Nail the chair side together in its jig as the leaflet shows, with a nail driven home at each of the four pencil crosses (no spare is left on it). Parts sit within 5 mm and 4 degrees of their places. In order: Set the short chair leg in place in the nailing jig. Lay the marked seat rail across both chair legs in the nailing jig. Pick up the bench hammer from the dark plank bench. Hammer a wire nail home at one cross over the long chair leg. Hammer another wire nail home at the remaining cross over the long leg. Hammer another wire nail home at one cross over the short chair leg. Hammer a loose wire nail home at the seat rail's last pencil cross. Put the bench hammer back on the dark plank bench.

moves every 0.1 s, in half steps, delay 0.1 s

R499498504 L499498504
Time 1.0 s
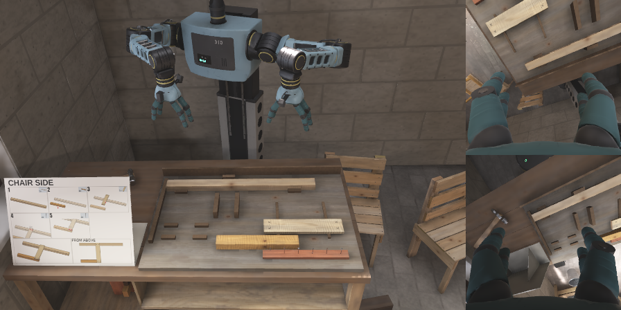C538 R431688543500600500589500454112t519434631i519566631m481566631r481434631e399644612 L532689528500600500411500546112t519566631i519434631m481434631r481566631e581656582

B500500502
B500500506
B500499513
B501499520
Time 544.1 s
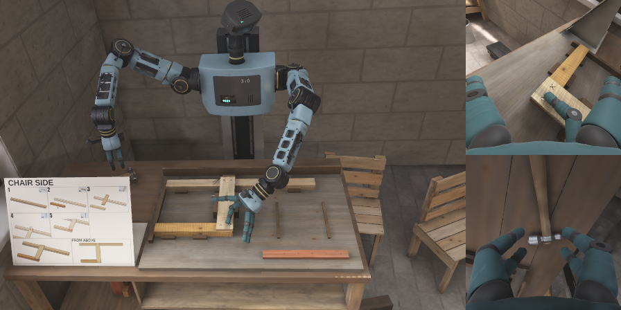C538 R365747561500600499470501595056t519464631i519536631m481536631r481464631e374663632 L477753477424554465446476580112t519591616i519409617m481412619r481510632e550689558

L508498507r500502501
L506498505r500496499
Lr500491496
L502496501
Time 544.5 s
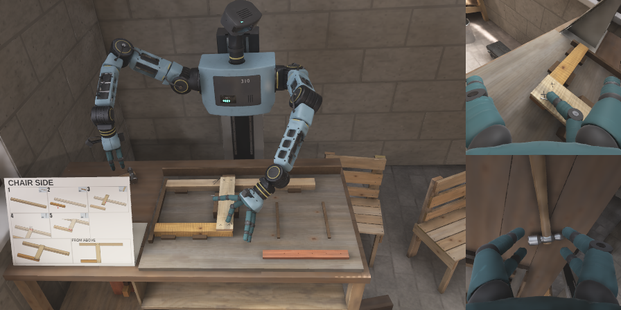C538 R365748561500600499470501595056t518464631i519536631m481536631r481464631e374663632 L477753478424554465446476580112t519591616i519409617m481412619r481512633e551688558

L497494500
L490488499r500496498
L486484501
L485484503
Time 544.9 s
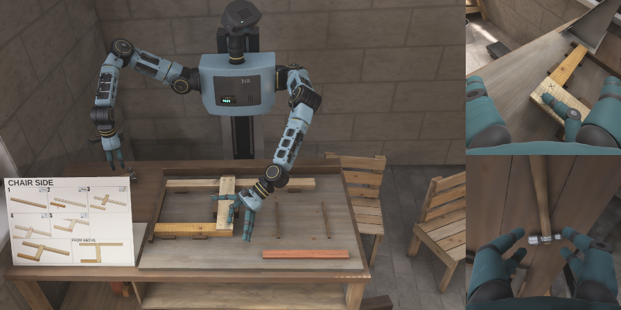C538 R365748561500600499470501595056t518464631i519536631m481536631r481464631e374663632 L476752477424554465446476580112t519591616i519409617m481412619r481505629e550688558

L487488502
L493492502
hold
hold
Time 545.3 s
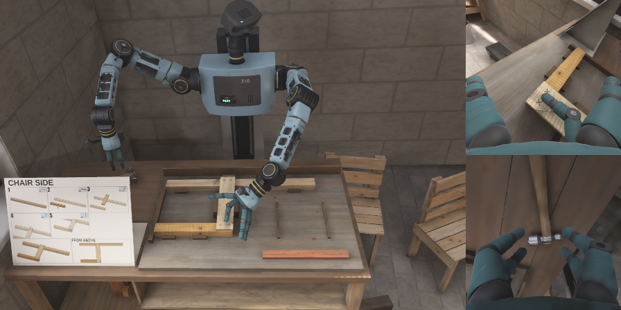C538 R365748561500600499470501595056t518464631i519536631m481536631r481464631e374663632 L474750478424554465446476580112t519591616i519409617m481412619r481504629e548687558

hold
L507498511497500500500
L510498519494500498500
L515496529493502496500e534484503
L517496533491502495500e539480507
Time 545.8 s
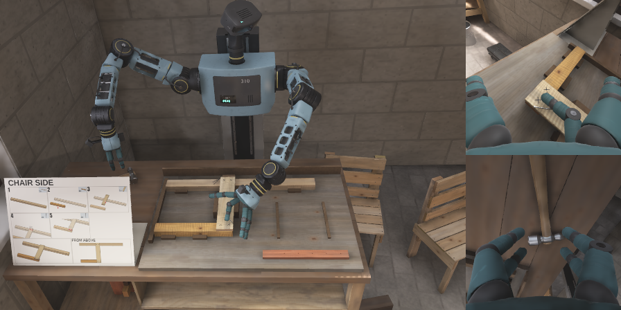C538 R365748561500600499470501595056t519464631i519536631m481536631r481464631e374663632 L475750479424554463445478581112t519591616i519409617m481412619r481504629e550686559

L518496534490504494500e539482507
L517496533491504492500e533484507
L513502525e523494504
L508506515497502497500e510502501
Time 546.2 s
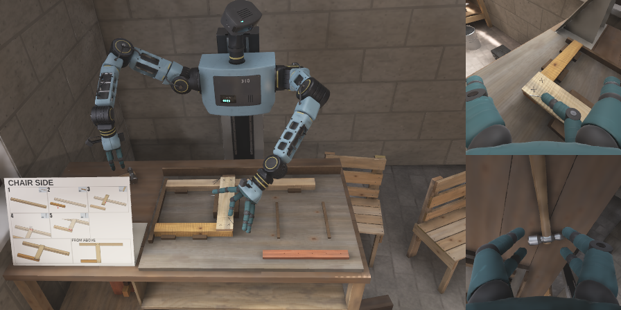C538 R365748561500600499470501595056t519464631i519536631m481536631r481464631e374663632 L478750485426555462446485583112t519591616i519409617m481412619r481504629e557682560

R502498501 L505512507
L503514503
L502512501
L500508500
